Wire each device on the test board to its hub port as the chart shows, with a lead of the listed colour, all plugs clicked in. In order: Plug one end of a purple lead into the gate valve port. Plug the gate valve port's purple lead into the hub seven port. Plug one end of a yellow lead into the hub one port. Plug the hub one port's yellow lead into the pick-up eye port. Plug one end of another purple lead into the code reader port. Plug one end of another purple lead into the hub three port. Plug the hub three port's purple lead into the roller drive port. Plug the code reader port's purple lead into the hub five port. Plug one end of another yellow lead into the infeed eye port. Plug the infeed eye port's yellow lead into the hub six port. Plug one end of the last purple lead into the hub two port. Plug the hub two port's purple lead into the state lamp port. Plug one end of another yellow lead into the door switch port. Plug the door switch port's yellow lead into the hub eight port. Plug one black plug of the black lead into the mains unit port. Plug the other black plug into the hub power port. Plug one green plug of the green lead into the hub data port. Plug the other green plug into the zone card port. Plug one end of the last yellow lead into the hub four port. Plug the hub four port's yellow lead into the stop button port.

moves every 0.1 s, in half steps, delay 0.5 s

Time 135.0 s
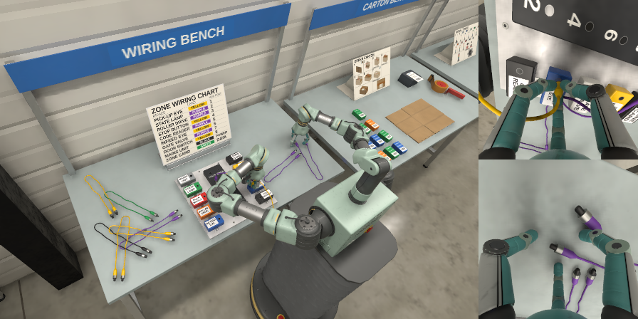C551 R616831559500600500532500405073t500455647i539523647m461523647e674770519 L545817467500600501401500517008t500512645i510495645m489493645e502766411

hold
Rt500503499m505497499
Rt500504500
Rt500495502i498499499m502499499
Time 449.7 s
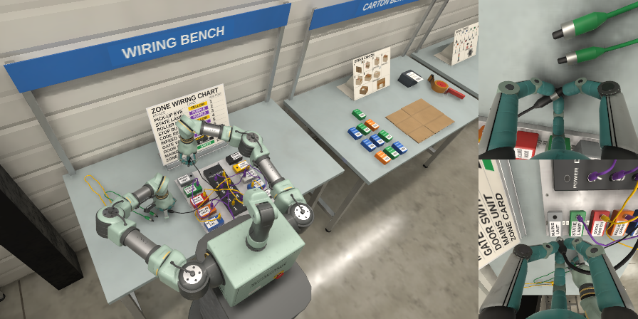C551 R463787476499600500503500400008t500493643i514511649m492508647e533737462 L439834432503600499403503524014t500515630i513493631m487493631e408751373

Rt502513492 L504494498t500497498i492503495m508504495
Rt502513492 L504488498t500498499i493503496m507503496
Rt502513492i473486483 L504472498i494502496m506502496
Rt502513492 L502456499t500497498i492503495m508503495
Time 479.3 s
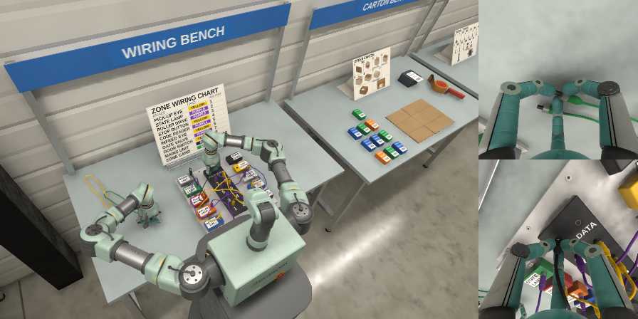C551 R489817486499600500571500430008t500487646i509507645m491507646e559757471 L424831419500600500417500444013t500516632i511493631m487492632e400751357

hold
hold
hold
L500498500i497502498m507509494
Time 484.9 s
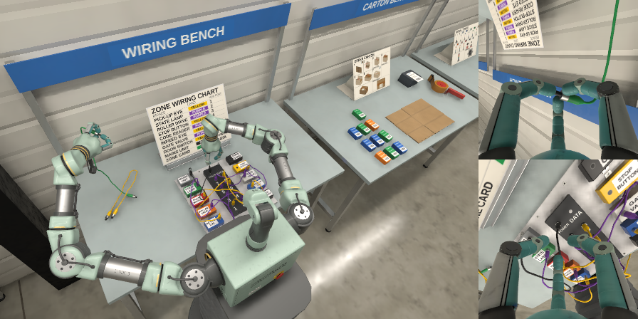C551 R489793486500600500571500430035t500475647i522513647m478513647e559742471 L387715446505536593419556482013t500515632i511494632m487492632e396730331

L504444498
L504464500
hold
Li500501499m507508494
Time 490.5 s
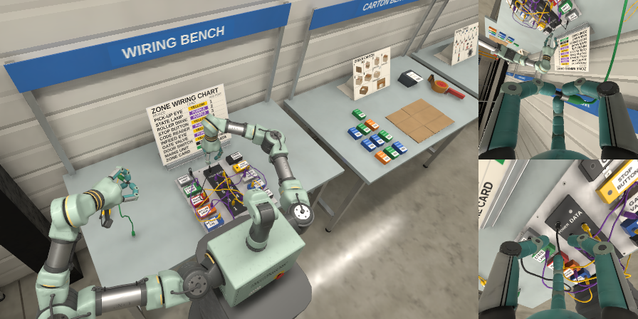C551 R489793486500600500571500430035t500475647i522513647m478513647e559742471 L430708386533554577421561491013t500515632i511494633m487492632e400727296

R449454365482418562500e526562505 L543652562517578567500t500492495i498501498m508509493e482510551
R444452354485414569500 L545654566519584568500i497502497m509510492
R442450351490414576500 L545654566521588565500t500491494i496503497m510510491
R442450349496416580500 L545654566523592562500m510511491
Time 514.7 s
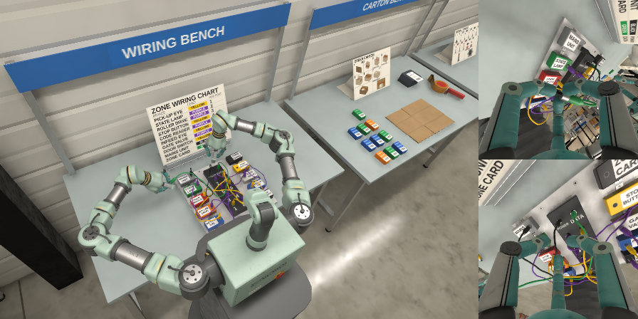C551 R491790485485598490588509453033t500475646i521512646m479512646e568742473 L445797447554577535486468594012t500516631i510494631m487493631e400751356

R402474415511434584500
R413492426512444577500
R437506448510460561500
R460510467506476541500
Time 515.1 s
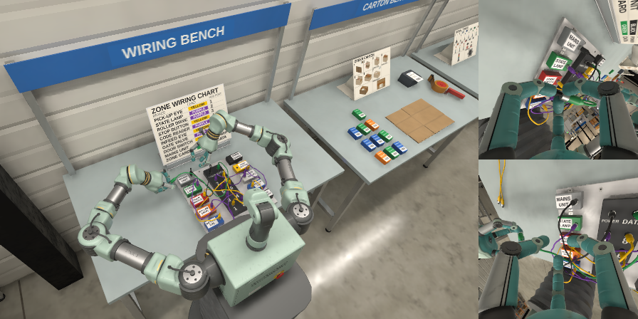C551 R474781471459586471591542494034t500475646i521512646m478513646e565749473 L445797447554577535486468594012t500516631i510494631m487493631e400751356

hold
R494502492
hold
hold
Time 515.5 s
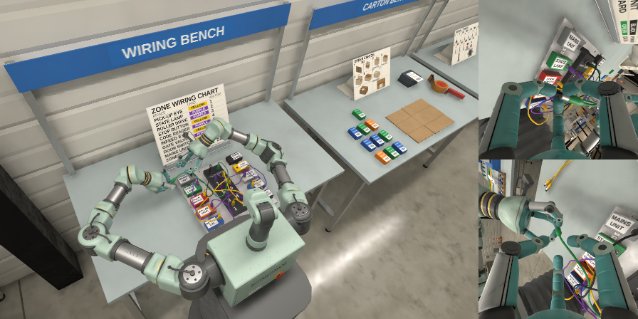C551 R458777457438566457562574525034t500475646i521512646m478513646e560761471 L445797447554577535486468594012t500516631i510494631m487493631e400751356

hold
R501502497
R500506494501502502500
R492520486502504506500
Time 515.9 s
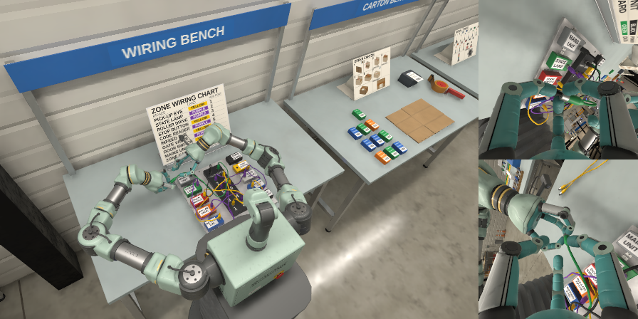C551 R454778454433558453549581531034t500475646i521512646m478513646e559768469 L445797447554577535486468594012t500516631i510494631m487493631e400751356

R485532480503506507500
R481542475501506508500
R481546475501506508500
R483544481
R488538486502504504500
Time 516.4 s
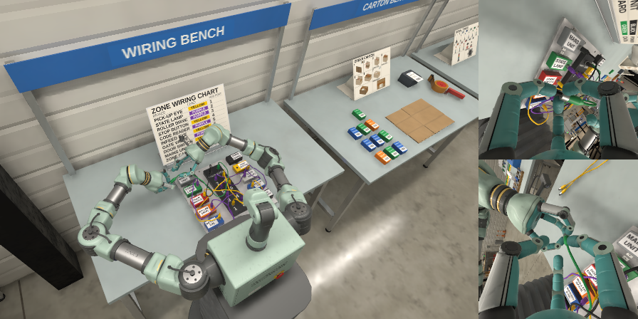C551 R454779454433558453549581531034t500475646i521512646m478513646e559769469 L445797447554577535486468594012t500516631i510494631m487493631e400751356

R492528490
R497518493
R500510496
hold
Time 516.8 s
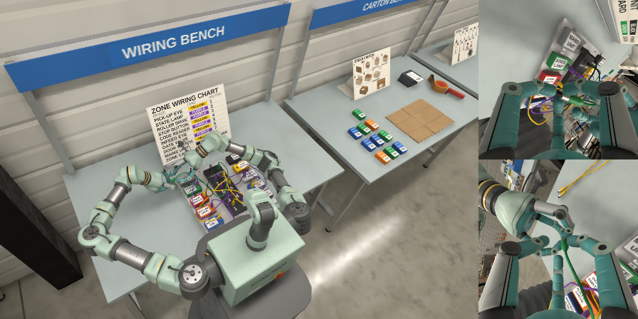C551 R451786451429555456547583530034t500475646i521512646m478513646e559776467 L445797447554577535486468594012t500516631i510494631m487493631e400751356

hold
Rt500504500i497498500m503498500
Rt500505500i496498500
Ri496498500m503498500
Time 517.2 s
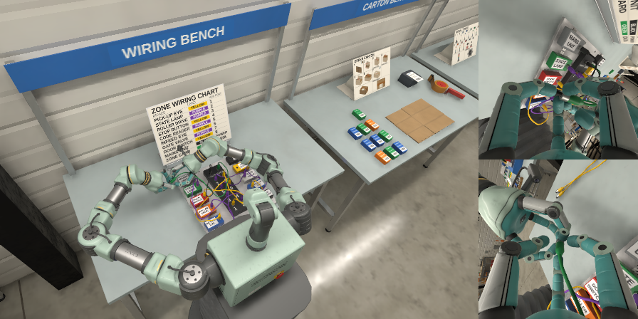C551 R449790450428555457546584530034t500475646i521512646m478513646e558779466 L445797447554577535486468594012t500516631i510494631m487493631e400751356

Rt500505500i496498500m503498500
Rt500505500i496498500m503498500
Ri496498500m503498500
Rt500505500i496497500m504498500
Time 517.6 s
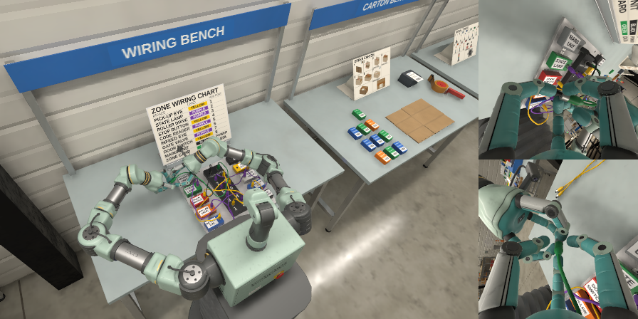C551 R449791450428555457546583530029t500478646i519511646m480511646e558779466 L445797447554577535486468594012t500516631i510494631m487493631e400751356

Rt500505500i496497500
Ri496497500m504498500
Ri496497500m504498500
Rt500499500i500500499
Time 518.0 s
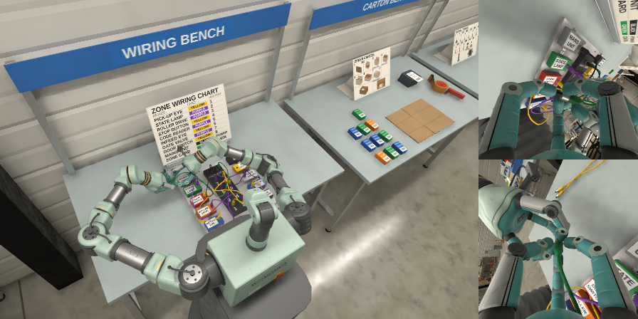C551 R449791450428555457546583530019t500484646i515509646m483509646e558779466 L445797447554577535486468594012t500516631i510494631m487493631e400751356

Rt500504498i495497497m504498498
Rt500511494i487493492m511494493
Rt500514493i483490490m514492491
Rt500512494
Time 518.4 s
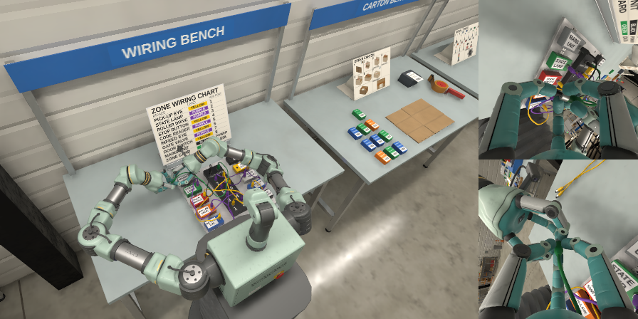C551 R449791450428555457546583530012t500487647i512507647m487507647e558779466 L445797446554577535486468594012t500516631i510494631m487493631e400751356

hold
Ri485491491
hold
hold
Li498502499
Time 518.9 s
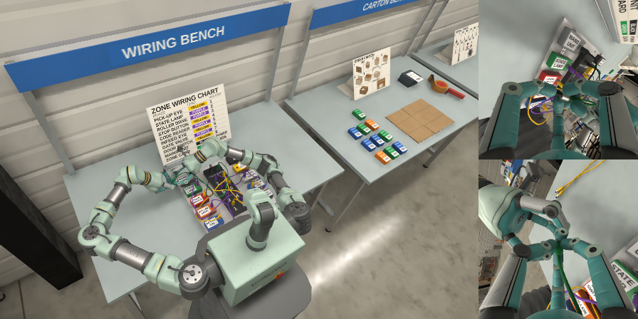C551 R449791450428555457546583530009t500489646i511506646m488507646e558779466 L445797447554577535486468594012t500516631i510494631m487493631e400751356

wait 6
Lt500496498i499501500m504505497
R504496498 Lt500500501i499500500m501500500
Lt500502500i501499500m499499500
Lt500503500i503499500m498499500
Lt500504499i504498499m497499499
Lt500506500i508496500m494497500
Lt500504500
Lt500502501i505497501
Lm499499501
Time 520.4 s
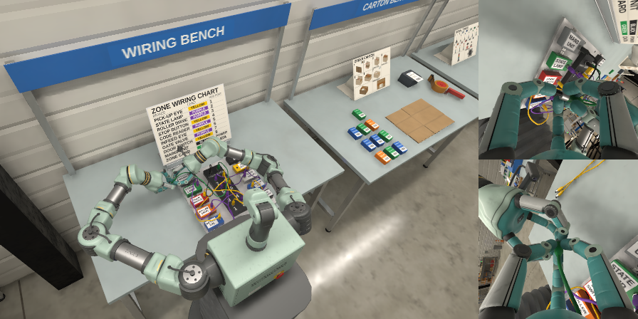C551 R449791450428555457546583530009t500489646i511506646m488507646e559779466 L445797447554577535486468594015t500517632i511494632m486492632e400751356

hold
hold
hold
hold
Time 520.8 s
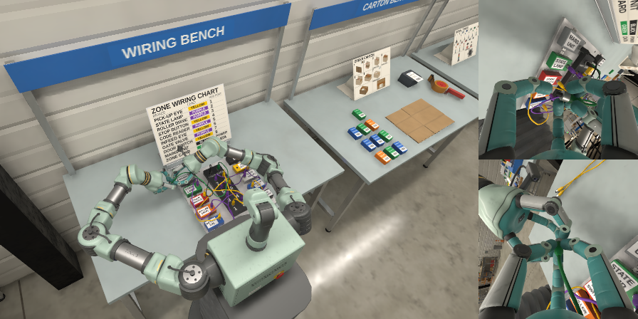C551 R449791450428555457546584530009t500489646i511506646m488507646e559779466 L445797447554577535486468594028t500523632i518490632m481489632e400751356

hold
L498496496
L492494492
R508494503 L476490484498496501500
R516488508499502498500 L453488474493492503500
R533482521492508490500 L422490463483482505500t500508500i507495500m493496500
R551478535481520475500 L391496456469470509500t500512505i515491509m486492509
R568482554467538457500 L367504451458458513500t500518512i515491512m485492512
R578488567456556440500e534450520 L351508449449446519500t500515513i511493511m488493511
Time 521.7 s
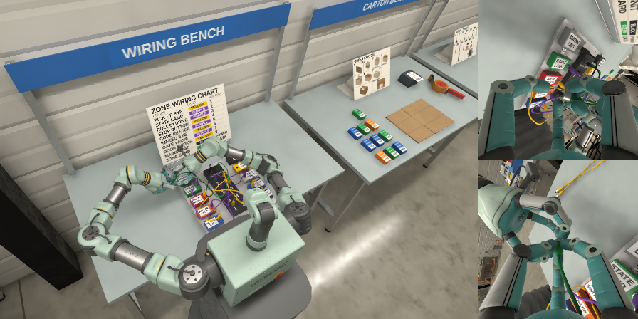C551 R449791450428555457546584530009t500489646i511506646m488507646e559779466 L444797446554577535486468594029t500523633i520489632m480488633e400751356

R583494576449570428500t500512494i485489490m515492491 L344512448446440522500i507496507m493496506
R587496579447580425500t500514493i483488489m517491489 L341512447447434524500
R588496581449586424500t500515492i481487487m519489488 L344520448451432527500
R588498582452592425500t500516491i479487486m519489487 L349530450456430529500
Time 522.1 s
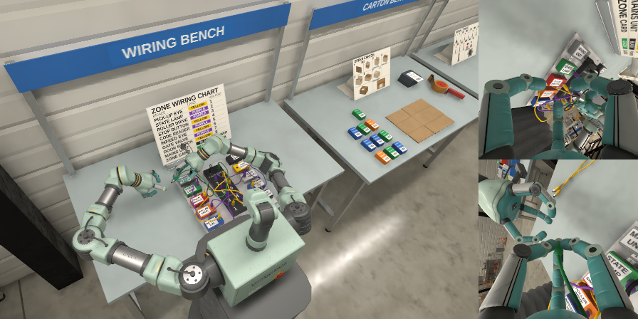C551 R454789453430557458553582523009t500489646i511506646m488507646e561777467 L432797441549581532477476594050t500532636i529483637m471483638e398748352

R588498581455596428500 L365554456459430532500
R588498581460600430500 L383580462464430534500
R586498581466604434500 L409592468470438532500
R586498581471608436500 L434586477477450527500
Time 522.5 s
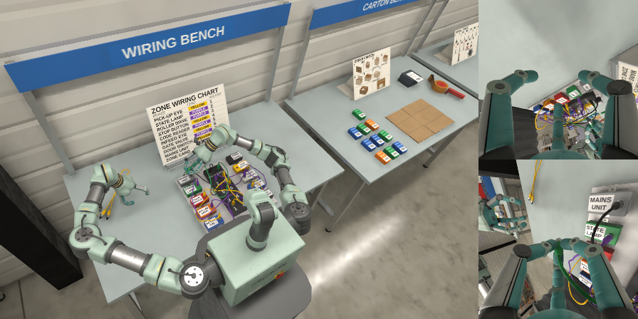C551 R468788467441573466581553473008t500489646i511506646m489507646e568767471 L404800432529594519446500584073t500544647i539478647m461478646e398740350

R588498581477610438500 L459562485484466520500
R587498579483614442500 L479536491
R587498579488616444500
R587500579494618448500
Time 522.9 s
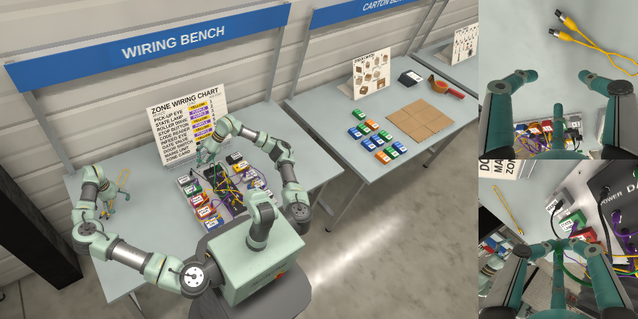C551 R480789478454585473571516431008t500489646i511506646m489507645e571759472 L386808426511599508421504562073t500544647i539478647m461478646e399739353

R585502580498618453500e487468501
R584504578504616457500e485478500
R577514572506602463500 Le505502511
R566530559507582471500
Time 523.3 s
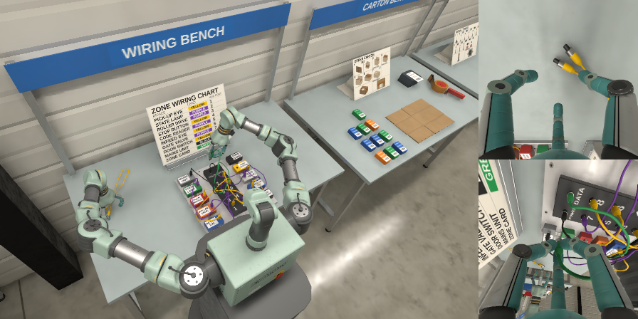C551 R495790493473595485513489402008t500489646i511506646m489507645e574749473 L378819423501600500411501546073t500544647i539478647m461478646e400744357

R550548547507554480500
R536566530504530490500t501513493i482490489m516490490
R525578518502514495500t501511494i485492491m513492492
R515574509
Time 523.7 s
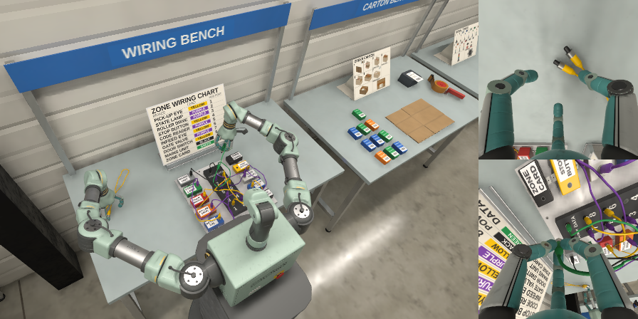C551 R508791505491600496452492413008t500489646i511506646m489507645e574745473 L378819423500600500411500546073t500544647i539478647m461478646e400744357

R508556503
R504536500i485491491
R502518499
R501506497
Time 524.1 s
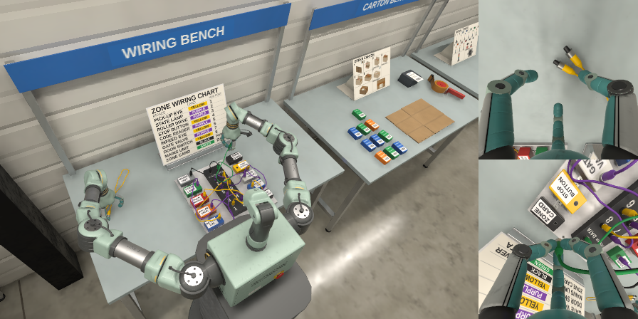C551 R514798512499600500432499426008t500489646i511506646m489507645e573747473 L378819423500600500411500546073t500544647i539478647m461478646e400744357

hold
hold
hold
hold
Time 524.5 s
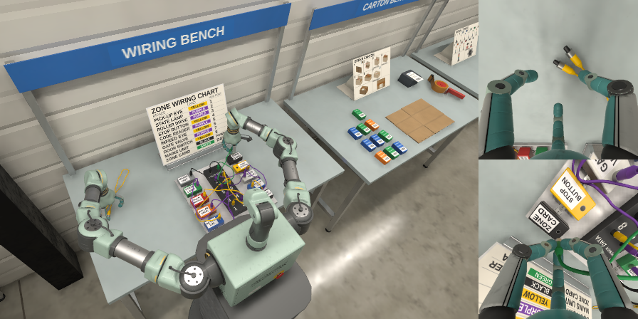C551 R515807513500600500431500427009t500489646i511506646m488507646e574753473 L378819423500600500411500546073t500544647i539478647m461478646e400744357

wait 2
R503500497 L504500494
R503502497 L505506491
R504508498499500498500 L510520483500504500500
R504512498 L515534474500506500500
R506518498498500496500 L515544474500508500500
R506520498 L513546479
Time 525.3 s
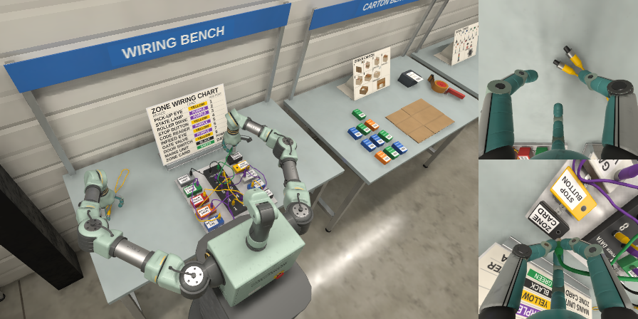C551 R515808513500600500431500427009t500489646i511506646m488507646e574753473 L378819423500600500411500546073t500544647i539478647m461478646e400744357

R506522498498500496500 L508542488
R504522498 L502534495
R502522499 L495524498
R501520497 L487514501
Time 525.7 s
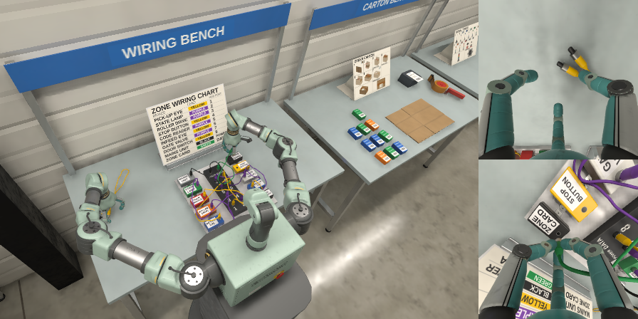C551 R516810513501600499432500427009t500489646i511506646m488507646e574754473 L380823421500600500412500548073t500544647i539478647m461478646e399746354

R501520497 L477506503
R503520497 L469500504
R503522497t501512494i484491490m514491491 L471498503
R504524498t501513493i482489488m516490489 L476498504
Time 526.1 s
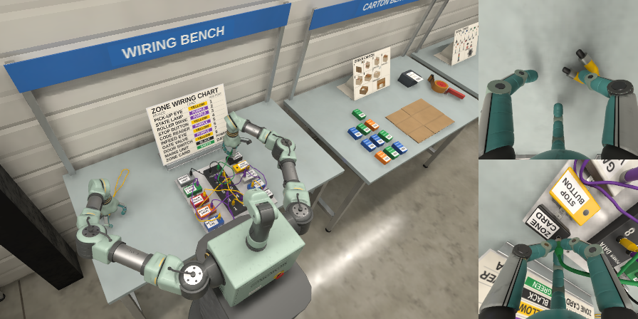C551 R516814513502600499432501427009t500489646i511506646m488507646e573756473 L380829419500600500413500549073t500545647i539478647m461478646e399749354

R502522499t501515492i480488487m518489488
Rt501516491i479488486
Rt501516491m518488488
Rt501516491
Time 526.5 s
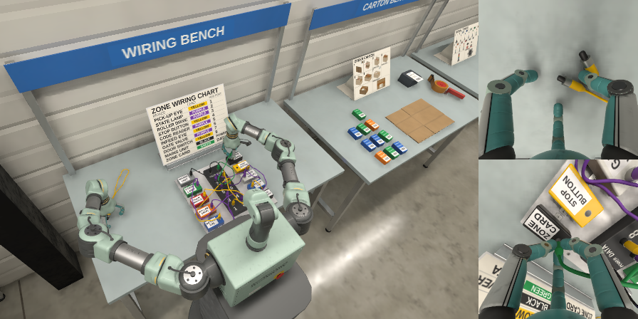C551 R516816513502600499432501427008t500489646i511506646m489507645e573757473 L377830420500600500413500549073t500545647i539478647m461478646e399750355

Lt500496495i496502495m504502495
L502498499t500491491i489506486m511506486
Lt500488488i490506487m511506487
Lt500488491i491505491m510506492
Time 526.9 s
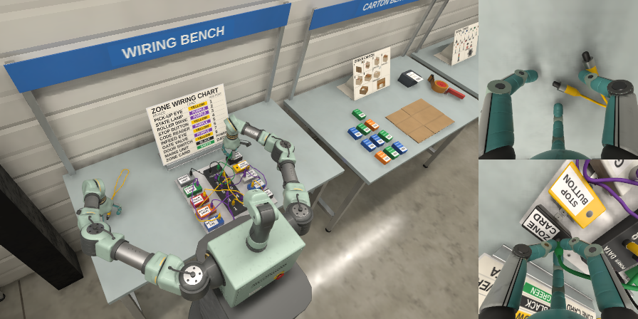C551 R516817513502600499431501427008t500489646i511506646m489506645e573758473 L374830420500600500413500549073t500545647i539478647m461478646e400751357

Li491505497m509505498
Lt500496498i495503499m504502499
Lt500497499i495503500m504503500
Lt500495499
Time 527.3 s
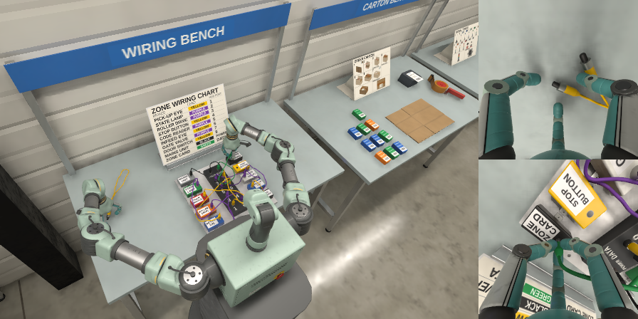C551 R516818513502600499431501427008t500489646i511506646m489506645e573759473 L374831420500600500413500549052t500536638i529483636m471483635e400751358

Lt500504501i496503498m505503498
Lt500497500i499501500m501500500
Lt500496498i496503497m505502497
Lt500491496i492504496m507504496
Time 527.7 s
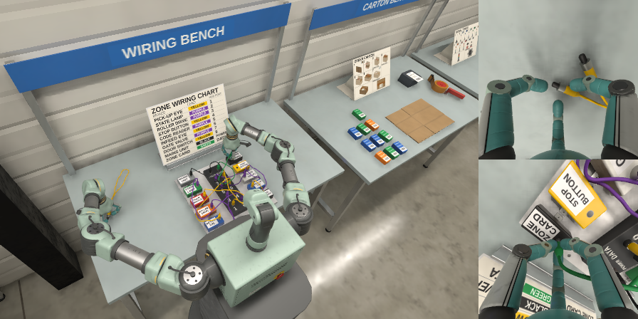C551 R516818513502600499431501427008t500489646i511506646m489506645e573759473 L374831420500600500413500549037t500528633i522487633m478487633e400751358

L502498499t500499500i501499501m499499501
L502500499m496498502
hold
hold
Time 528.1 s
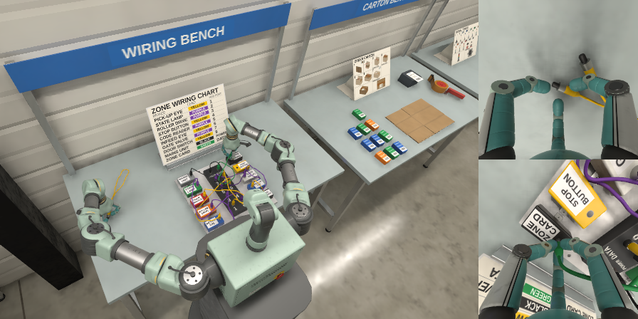C551 R516818513502600499431501427008t500489646i511506646m489506645e573759473 L374831420500600500413500549031t500526633i519489632m481489632e400751358

Rt501515491i479489486
Rt501515491 L504500498
Rt501515491
Rt501515492 L504502498
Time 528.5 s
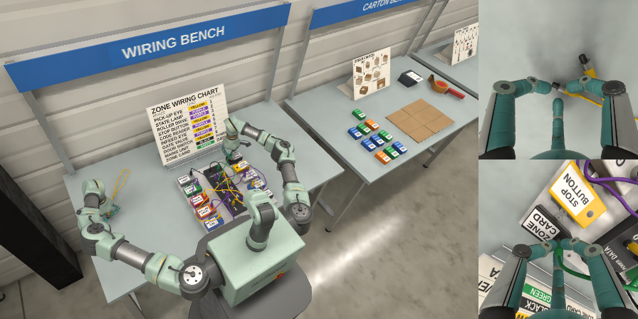C551 R516818513502600499431501427008t500489646i511506646m489506645e573759473 L374831420500600500413500549028t500523633i519489633m481489632e400751358

L502502499
L502506499
L500510500
L500512500
L500512500
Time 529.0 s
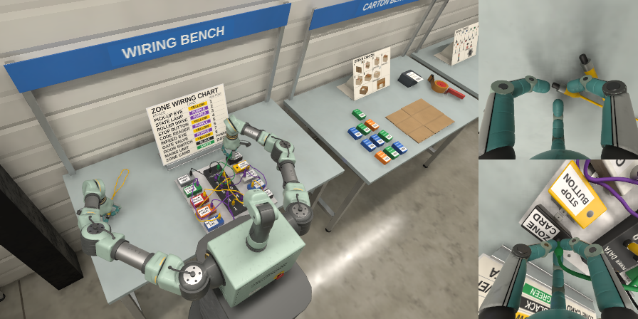C551 R516818513502600499432501427008t500489645i511506646m489506645e573759473 L374831420500600500413500549030t500523633i520489633m480489632e400752358

Rt501516492
hold
Rt501516492
Rt501516491m518489488 Lt500495500i496502500m503502500
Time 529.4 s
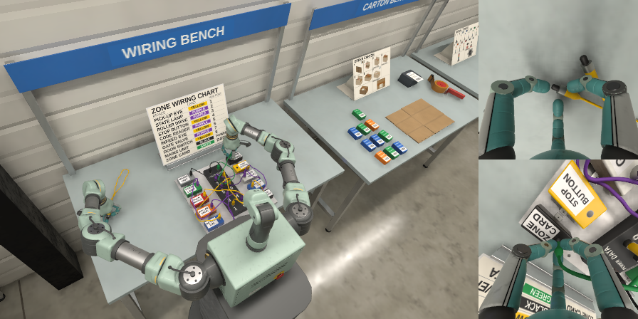C551 R516818513502600499432501427008t500489645i511506646m489506645e573759473 L374833420500600500413500549030t500523633i520489633m480489632e400752358

Rt501516491 Lt500494500i495503500m504502500
Rt501516491 Lm504502500
Rt501516491 Lt500496500i497502500m504502500
Rt501515491 Lt500498498i496502497m504502498
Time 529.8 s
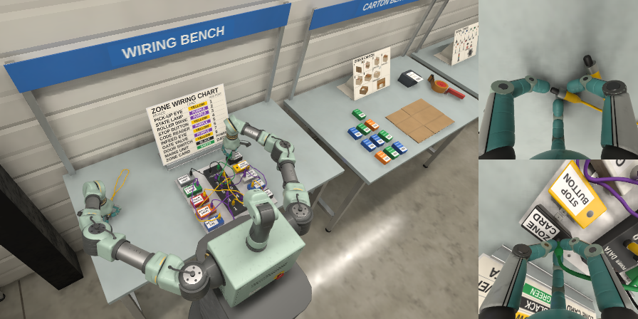C551 R516818513502600499432501427008t500489646i511506646m489506645e573759473 L373834420500600500413500549030t500523633i520489633m480489632e401753358

Rt501515491 Lt500495497i492505495m507504496
Rt501515492 Lt500496497
Rt501515492 Lm506504496
Rt501515492 Lt500496498m505505496
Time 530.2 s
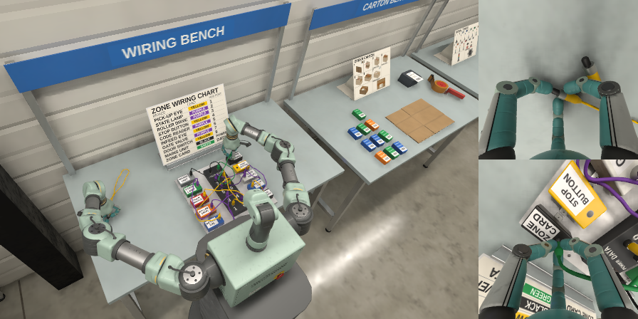C551 R516818513502600499432501427008t500489646i511506646m488506645e573759473 L373834420500600500413500549019t500517633i515491633m484491632e401754358

Rt501516492 Lt500497498i499500499m504505497
Rt501516492 Li500499500m502504498
Rt501516492 L504494498t500499499i501499501m501504498
Rt501516491 L504490498i502499502m501504499
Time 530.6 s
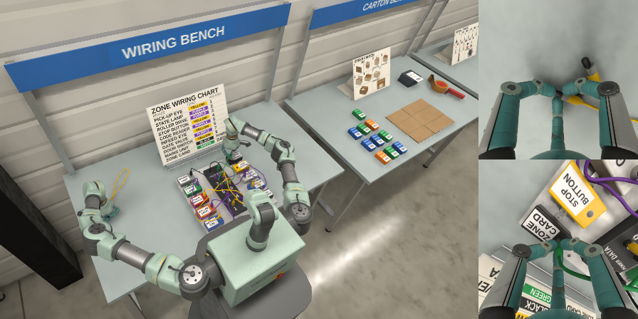C551 R516818513502600499432501427008t500489645i511506646m488506645e573759473 L373834420500600500413500549012t500516631i510494630m487491631e401754358

Rt501516491 L504474498m500503499
Rt501516491 L502458499i498501499m501503499
Rt501515491 L502450499t500497498i497502497m502504497
Rt501515491 L502452499m503504497
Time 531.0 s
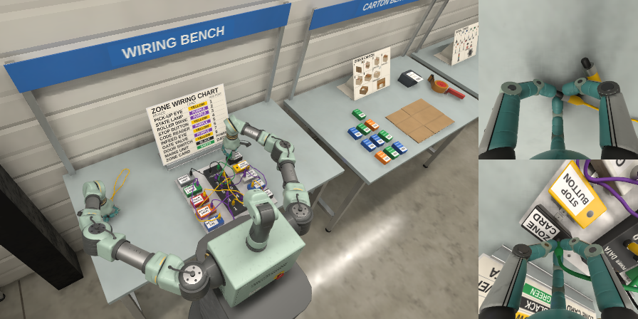C551 R516818513502600499432501427008t500489646i511506646m488506645e573759473 L373834420500600500413500549013t500516631i511494630m487492631e401754358

Rt501515492 L504464498t500495498i497502498m505505497
Rt501515492 Lt500494498i496502498m506505497
Rt501515492 Lt500493497i495503497m507506495
Rt501515492 Li494503496m508507494
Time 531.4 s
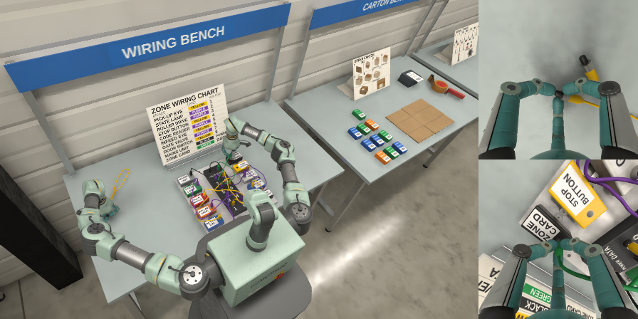C551 R516818513502600499431501427008t500489646i511506646m488507645e573759473 L373831420500600500413500549014t500516631i511494631m486492631e400752358

Rt501515492 Lt500493496i495503497
Rt501515492
Rt501516492 Li495503497m508508494
Rt501516492
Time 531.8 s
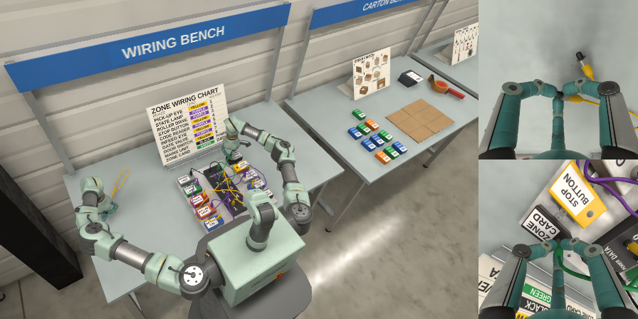C551 R516818513502600499432501427008t500489645i511506646m488506645e573759473 L373826420500600500413500549012t500516632i509495630m487492632e400748357

Rt501516491 Li495504496m509508493
Rt501516491 Lt500492495
R503508497t501516491
R503502497t501515491
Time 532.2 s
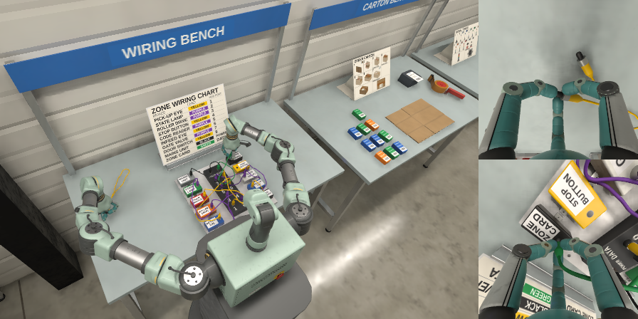C551 R516818513502600499432501427008t500489645i511506646m488506645e573759473 L373826420500600500413500549011t500515632i509495630m487492632e400748357

R503494497t501515491
R503490497t501515492
R504488498t501516492 L502496499i494503496m509509492
Rt501513493i482490489m516490490
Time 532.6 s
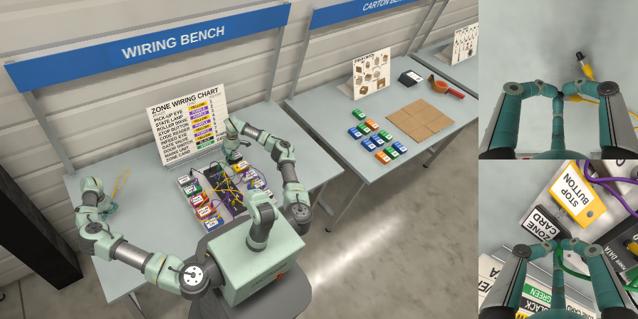C551 R516818513502600499431501427008t500490646i511506646m488507645e573759473 L373826420500600500413500549011t500515632i509495629m487492632e400748357

Rt501512494i484491491m514491492
Rt501513493i482490489m516490490 Li494504496m510510492
R503490497t501515492i480488487m519489488 Lt500491494m510510491
Rt501516491i479488486m520488487
Rt501516491
